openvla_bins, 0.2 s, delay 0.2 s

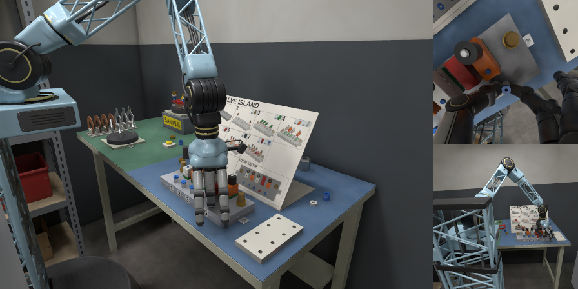R -18 145 729, 3 95 32, 8 32 -94, 10, tips 0 -17 175, 30 94 176, 0 16 177, -30 95 176. Base. Camera 443, 0 -94 -35

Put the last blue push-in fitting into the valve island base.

128 128 128 128 128 128 19 128 124 129 128 128 128 128 134 130 128 128 128 128 128 128
